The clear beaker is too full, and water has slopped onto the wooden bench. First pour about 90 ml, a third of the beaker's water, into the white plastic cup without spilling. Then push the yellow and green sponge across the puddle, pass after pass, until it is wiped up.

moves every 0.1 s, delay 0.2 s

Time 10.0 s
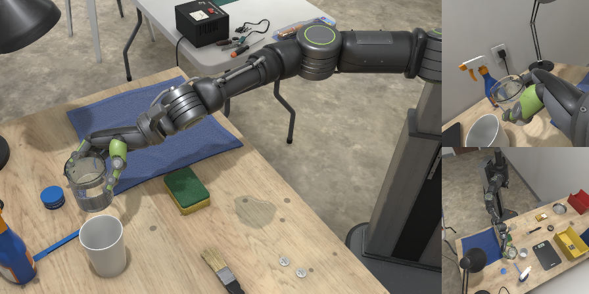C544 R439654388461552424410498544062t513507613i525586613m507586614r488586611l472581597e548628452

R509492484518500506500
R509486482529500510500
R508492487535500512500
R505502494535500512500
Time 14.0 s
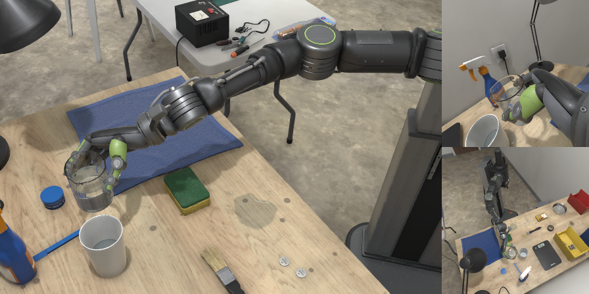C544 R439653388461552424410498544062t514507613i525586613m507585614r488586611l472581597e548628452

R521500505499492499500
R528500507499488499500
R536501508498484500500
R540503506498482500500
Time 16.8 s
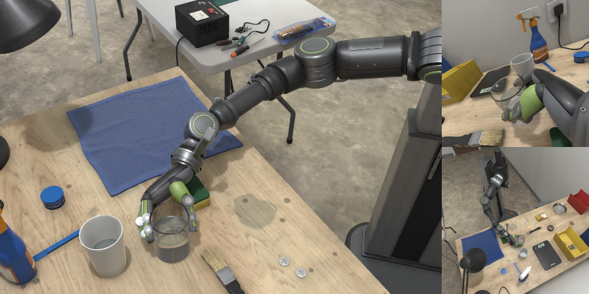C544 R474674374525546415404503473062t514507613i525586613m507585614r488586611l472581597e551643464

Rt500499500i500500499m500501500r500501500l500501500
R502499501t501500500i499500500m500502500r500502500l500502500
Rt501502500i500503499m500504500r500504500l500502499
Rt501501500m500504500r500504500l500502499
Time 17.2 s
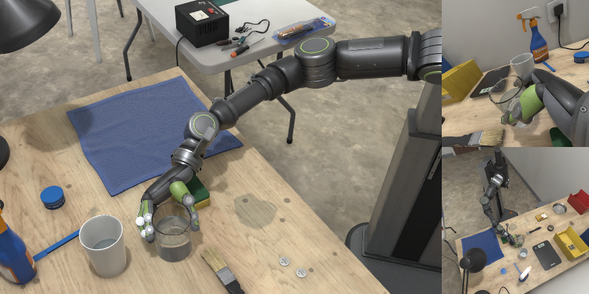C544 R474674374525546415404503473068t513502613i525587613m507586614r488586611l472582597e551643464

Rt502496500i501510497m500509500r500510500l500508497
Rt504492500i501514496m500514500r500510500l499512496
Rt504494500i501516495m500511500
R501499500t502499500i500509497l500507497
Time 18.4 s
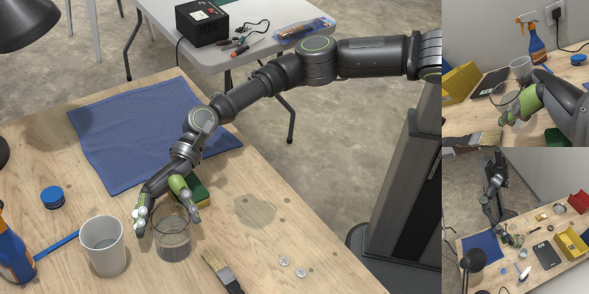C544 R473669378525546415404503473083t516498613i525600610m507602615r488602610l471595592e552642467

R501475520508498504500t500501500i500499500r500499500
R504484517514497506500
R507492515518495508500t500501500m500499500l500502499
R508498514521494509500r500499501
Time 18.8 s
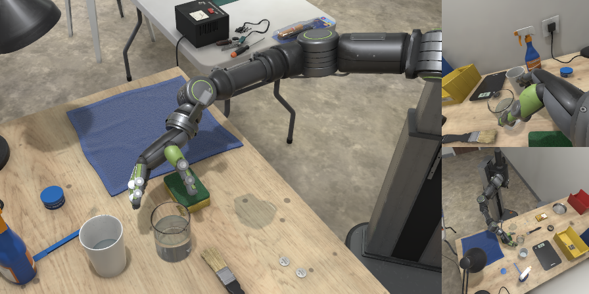C544 R472661387524556421404501471083t516499613i525597611m507602615r488601610l471595592e553640471

R509501513522494510500t500501500r500498501
R509502512523494510500r500499501
R510502512523494510500t500501500i500502499m500499500l500499500
R510503512523494510500
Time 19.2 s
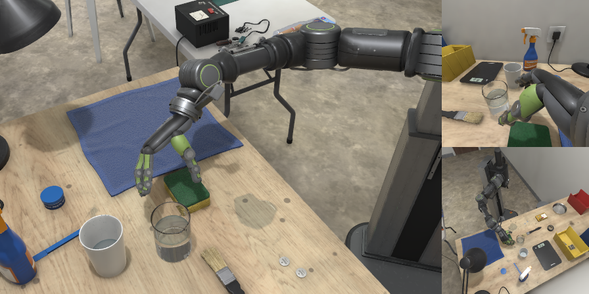C544 R475661393521579443407498463082t516500613i525596611m507601614r488600611l471597591e553637473

R510503513523494510500t500501500m500498500r500499500
R509503513522494510500
R509503512522495510500t500501500i500503499l500500501
R509504511521495509500
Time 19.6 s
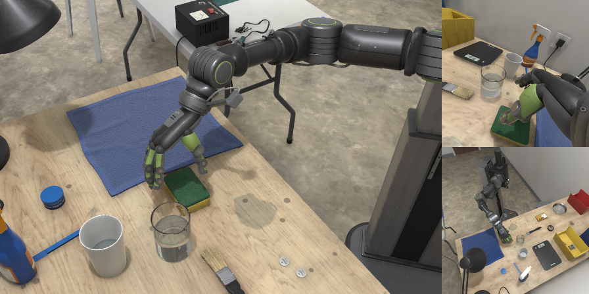C544 R478663400511595472411498455080t517501613i525595611m507599614r488596612l471595591e554635475

R508503509518495508500t500501500i500502499
R506502507513496506500
R504501504508498503500
hold
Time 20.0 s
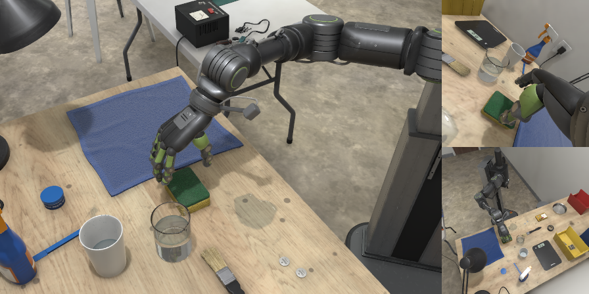C544 R481665404501600497414499450078t517502613i524594612m507599614r488595612l471595592e554634476

hold
hold
hold
hold
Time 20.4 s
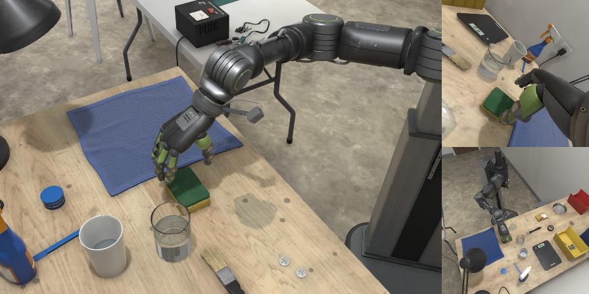C544 R481665405500600500414500449078t517502613i524593612m507599614r488595612l471595592e554634476

hold
R501500499
hold
hold
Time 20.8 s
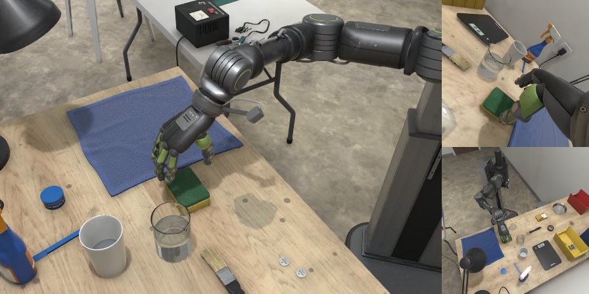C544 R481665405500600500414500449078t517502613i524593612m507599614r488595612l471595592e554634476

hold
R501505500
R501513500
R501523500
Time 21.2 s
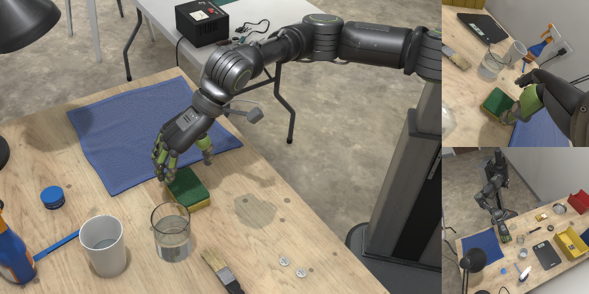C544 R481666405500600500414500449078t517502613i524593612m507599614r488595612l471595592e554634476

R501530500
R501531500
R501527500
R501519500
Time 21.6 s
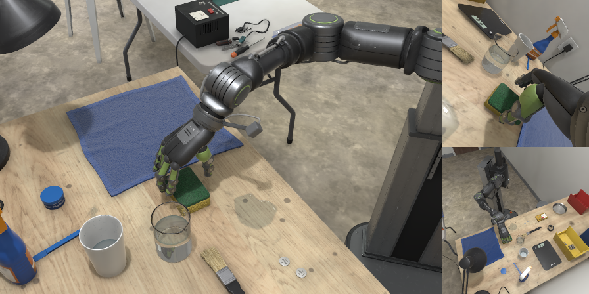C544 R481677405500600500414500449078t517502613i524593612m507599614r488595612l471595592e555635477

R501512500
hold
hold
hold
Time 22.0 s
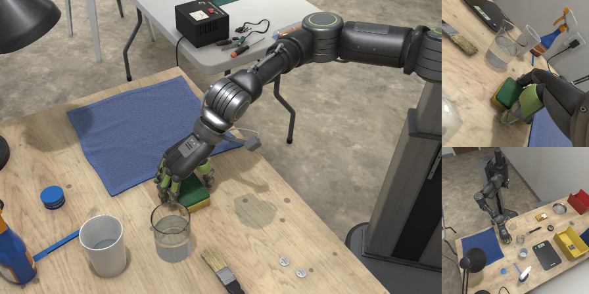C544 R481683405500600500414500449078t517502613i524593612m507599614r488595612l471595592e555635477

Rt499505500i501493501m500495500r500498499l500498501
Rt499511500i500488502m500489500r500492499l501494503
Rt500512500i500494501m500489500r500491499l501493503
Rt500511500i500495501m500489500r500491499l501493503
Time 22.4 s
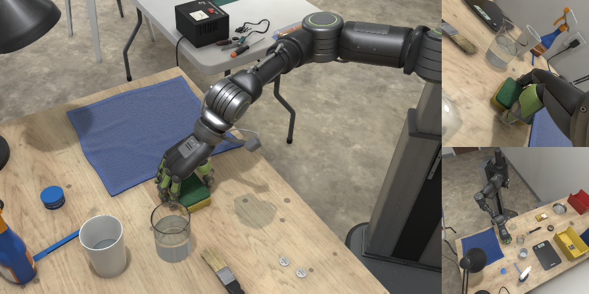C544 R481683405500600500414500449067t516506613i525585613m507594615r488591612l471593593e555635477

Rt500511500m500495500r500496500l500492503
Rm500495500r500495500
Rt500501500i500499500m500499500r500494500
Rt501506499i500496500m500498499r500494500l500495501
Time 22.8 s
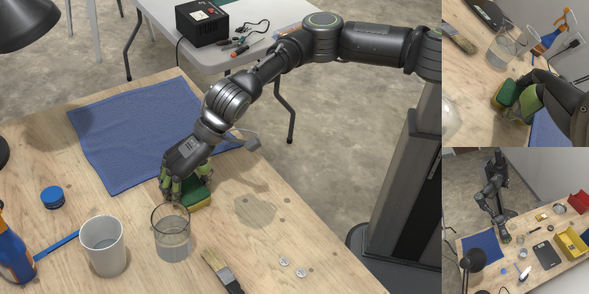C544 R481683405500600500414500449054t516513614i525583614m507585615r488584611l472584597e555635477

Rt501512498i500493500m500496499r500495500
Rt501514499
Rt501513499i500493500m500496500r500496500l500498501
Rt500512499i500493500m500496500r500496500l501497501
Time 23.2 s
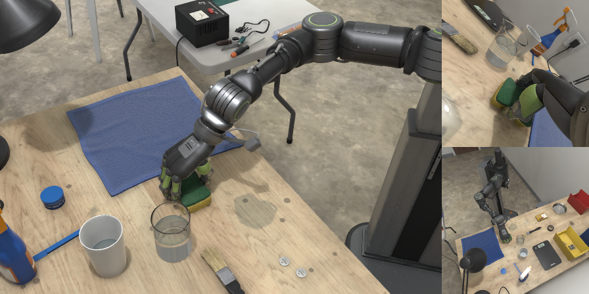C544 R481683405500600500414500449049t517516613i525580614m507582614r488580611l472579598e555635477

Rt500511498m500496500r500495500
Rt500512498i499493500m500496500r500495500l500497501
Rm500496500l500497500
Rt500509499r500496500l500497500
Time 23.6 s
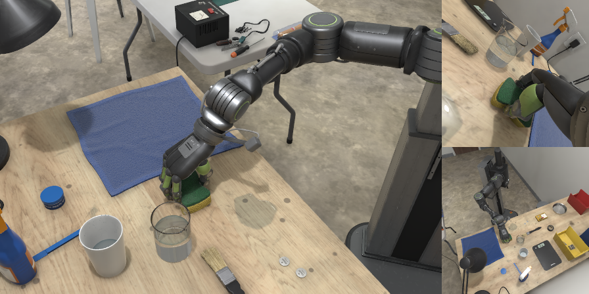C544 R481683405500600500414500449043t517519613i525577614m507579614r488577612l472577599e555635477

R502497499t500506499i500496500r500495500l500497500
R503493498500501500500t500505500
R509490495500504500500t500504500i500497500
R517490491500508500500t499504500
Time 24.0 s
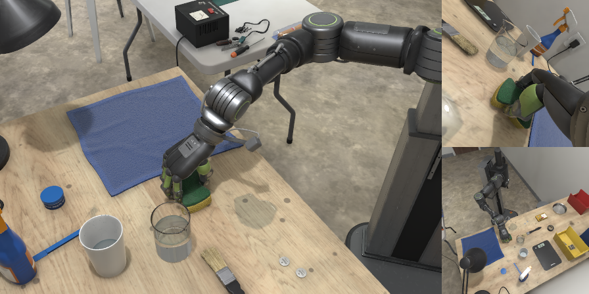C544 R481682405500600500414500449043t517518613i524576614m507578614r488574612l472574599e555635477

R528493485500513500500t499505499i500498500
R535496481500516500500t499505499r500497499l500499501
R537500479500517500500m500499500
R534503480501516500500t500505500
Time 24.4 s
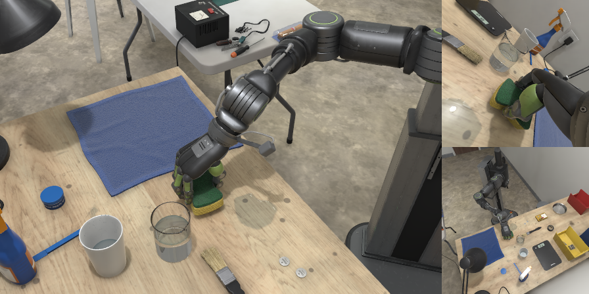C544 R491679399500600499407500464047t517514613i525577614m507577614r488573612l472573599e555635478

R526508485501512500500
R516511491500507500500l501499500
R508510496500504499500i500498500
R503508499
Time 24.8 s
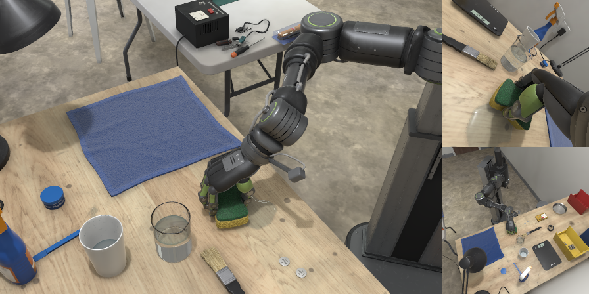C544 R501682394499600500402499480048t517512614i525577614m507577614r488573611l472573599e553634474

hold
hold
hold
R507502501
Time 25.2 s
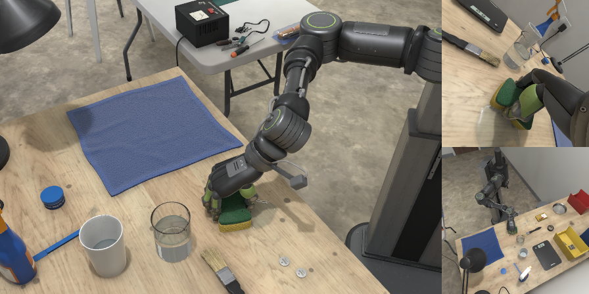C544 R502683393500600500402500482049t517512614i525577614m507577614r488573611l472573599e553633474

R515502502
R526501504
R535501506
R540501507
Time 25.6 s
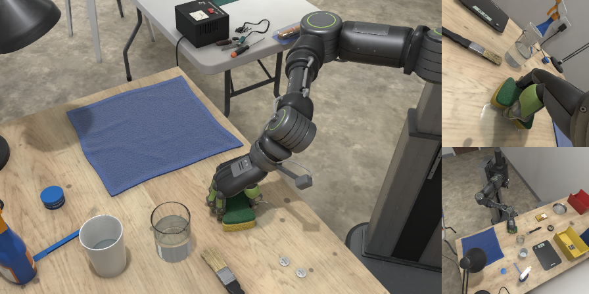C544 R507684394500600500402500482048t517513614i525578614m507577614r488573611l472573599e554634476

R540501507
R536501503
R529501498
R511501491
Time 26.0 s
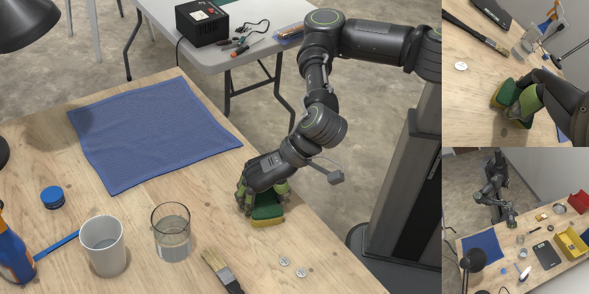C544 R521683397499600500402499482048t517513614i525578614m507577614r488573611l472573599e557635481

R492501487
R476501487
R466501490
R462501492
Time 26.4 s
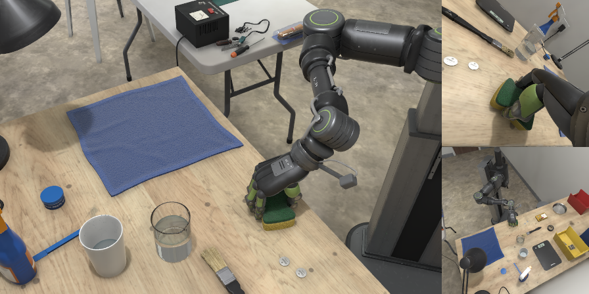C544 R520684393500600500402500482049t517512614i525577614m507577614r488573611l472573599e555634477

R462501495
R471501501
R483501507
R502501511
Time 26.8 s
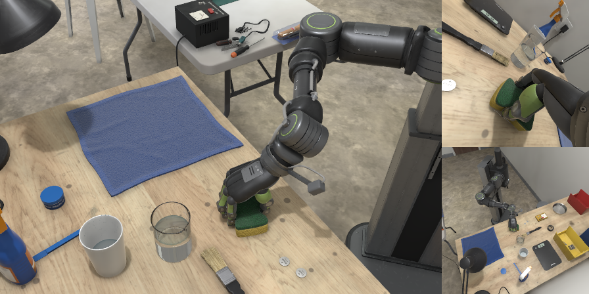C544 R507684391501600500402501482049t517512614i525577614m507577614r488573611l472573599e553633472

R520501513
R533501512
R539501509
R540501506
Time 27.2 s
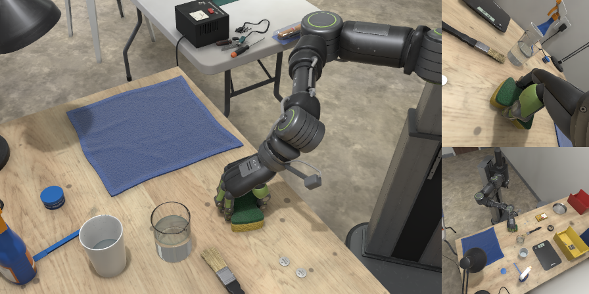C544 R511684395500600500402500482048t517513614i525578614m507577614r488573611l472573599e555635478

R536501502
R523501495
R506501490
R487501488
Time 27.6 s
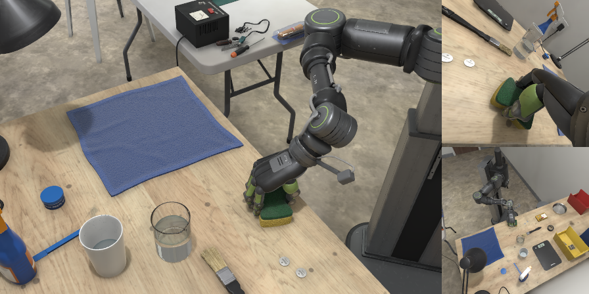C544 R524683396500600500402500482048t517513614i525578614m507577614r488573611l472573599e557635480

R472501488
R464501490
R462501493
R465501497
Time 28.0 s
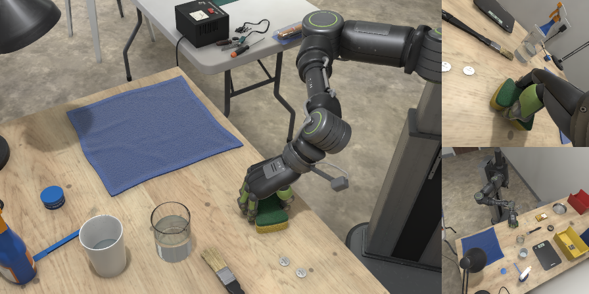C544 R516684391500600500402501482049t517512614i525577614m507577614r488573611l472573599e554634475

R472501502
R489500508
R508500512
R525501513
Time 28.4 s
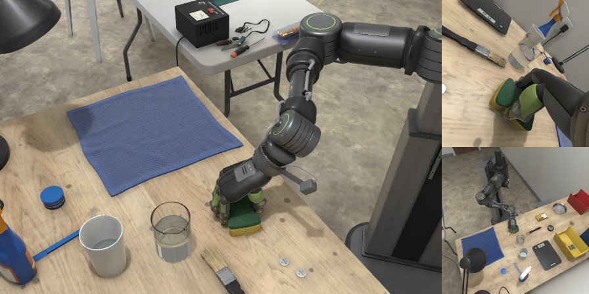C544 R505684392501600500402501482049t517512614i525577614m507577614r488573611l472573599e553634473

R535501511
R541501508
R540501505
R532501500
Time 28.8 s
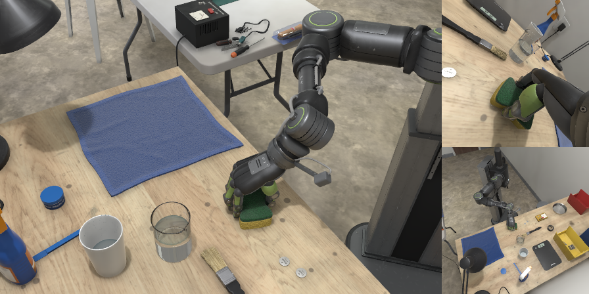C544 R516683396500600500402500482048t517513614i525578614m507577614r488573611l472573599e556635479

R520501494
R501501489
R482501487
R469501488
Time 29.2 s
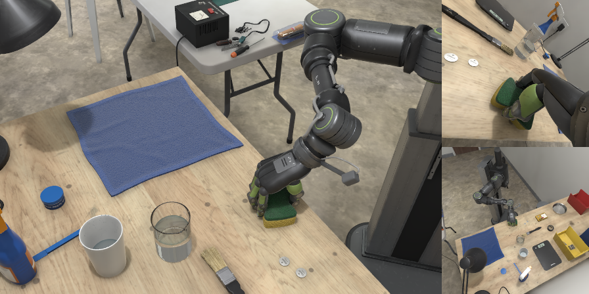C544 R524684395500600500402500482048t517513614i525577614m507577614r488573611l472573599e556635479

R463501491
R462499492
R465497494
R471491498499498501500
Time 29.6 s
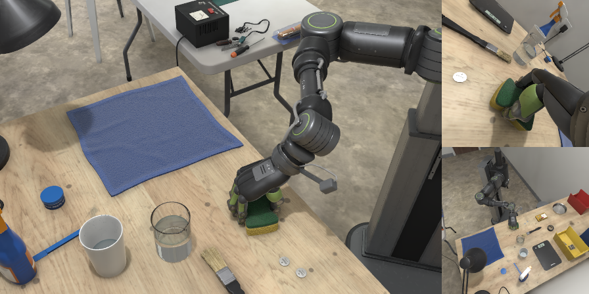C544 R511684391501600500402501482049t517512614i525577614m507577614r488573611l472573599e553634473

R476486503499496501500
R474486513499491501500
R468490522500486501500
R462495529500482501500
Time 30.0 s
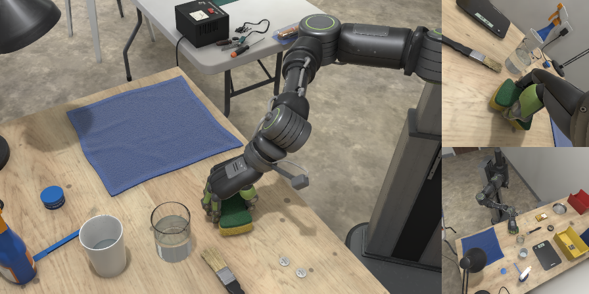C544 R499680392500600500403500476049t517512614i525577614m507577614r488573611l472573599e553634473

R461498529500481501500
R468500524500485500500
R478499516500489501500
R490499508500494501500
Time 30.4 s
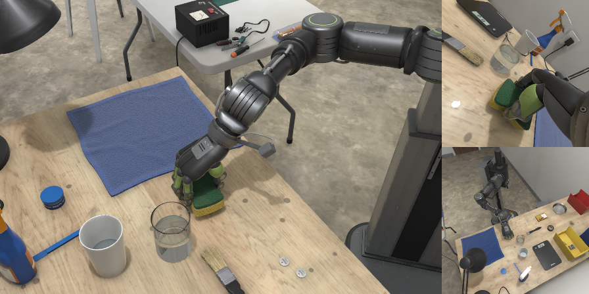C544 R484679403501600500411501453049t517512614i525577614m507577614r488573611l472573599e555635477

hold
hold
hold
R501503500
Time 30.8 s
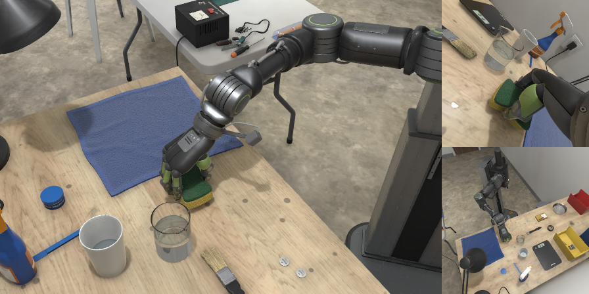C544 R481679405500600500414500449049t517512614i525577614m507577614r488573611l472573599e555636477

R501507500
R501509500
R501509499
Rt499503500i500503500m500505501r501505502l499505499
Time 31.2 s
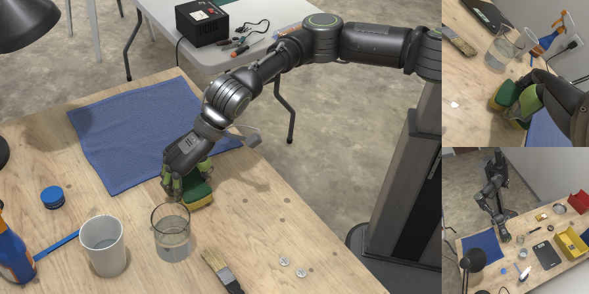C544 R481681405500600500414500449049t517512614i525577614m507577614r488573611l472573599e555636477

R501501499t499496500i500513499m500514501r501516502l499515496
Rt500491500i500518497m500519500r500523500l499519494
R501500500t500491500i500516497m500515499r500519498l500515495
Rt500493499i500511497l500510496
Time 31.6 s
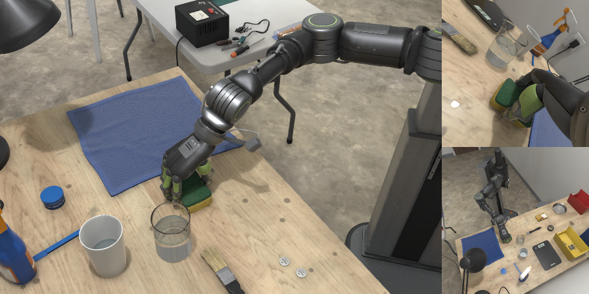C544 R481683405500600500414500449065t516507614i525588613m507590615r489589613l471586596e555636477

Rt500497499i500505498r500503499
Rt500500499
R501498500t500501500
R501494499i501502499
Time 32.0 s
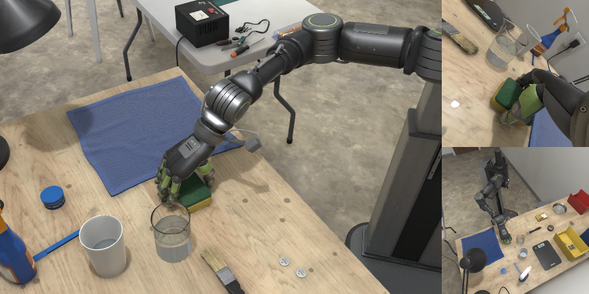C544 R481683405500600500414500449078t516501613i524595611m507598614r489598611l471595592e555636477

R501487499
R501475499
R501464500
R501453499
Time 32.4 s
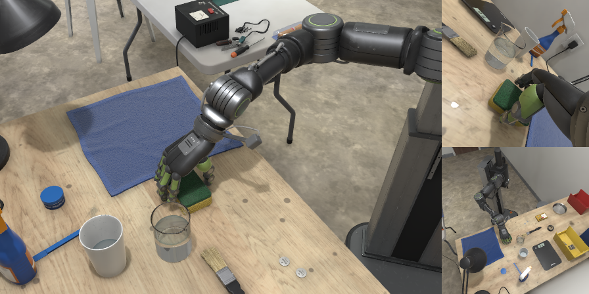C544 R481678405500600500414500449077t516502613i525593612m507598614r489598611l471595592e555635477

R501446499i500504499
R501444499
R502448500
R502459499
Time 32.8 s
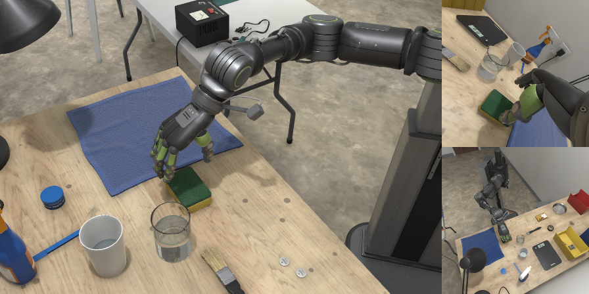C544 R481658405500600500414500449078t516502613i525596611m507598614r489598611l471595592e553634474

R501472500
R501486500
hold
R501499500
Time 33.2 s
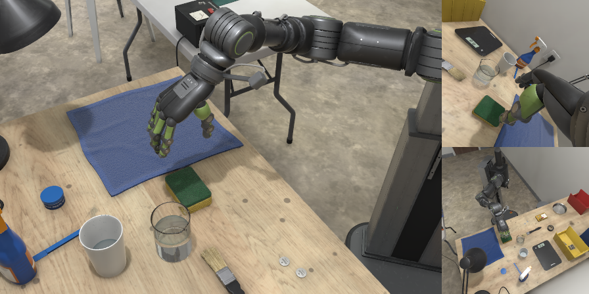C544 R481645405500600500414500449079t516502613i525597611m507598614r489598611l471595592e552632470

hold
hold
hold
hold
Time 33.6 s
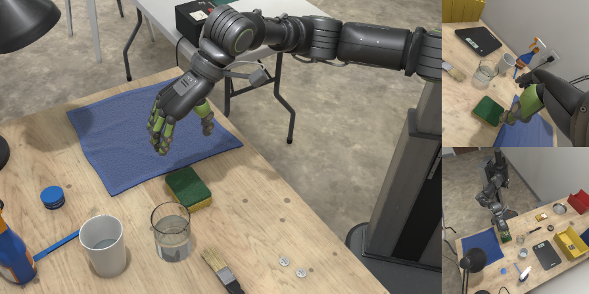C544 R481645405500600500414500449079t516502613i525597611m507598614r489598611l471595592e552631470

hold
hold
hold
hold
